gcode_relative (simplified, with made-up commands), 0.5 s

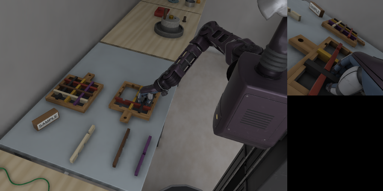R 410 -231 875, 4 19 -98, 100 -2 4, 11, tips 13 27 105, 20 51 105, 6 51 106, -8 33 50, -17 31 48. Base. Camera 244 556 1653, 16 -73 -67, -95 -30 10

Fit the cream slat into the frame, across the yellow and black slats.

G91 G1 X8.7 Y17.4 Z36.0 A-0.5 B0.0 C0.1 S24.9
M100 (thumb) -0.1 -5.5 0.2
M100 (index) 0.0 5.2 0.1
M100 (middle) -1.0 6.3 0.1
M100 (ring) 0.1 0.0 3.3
M100 (little) -1.2 0.8 1.1
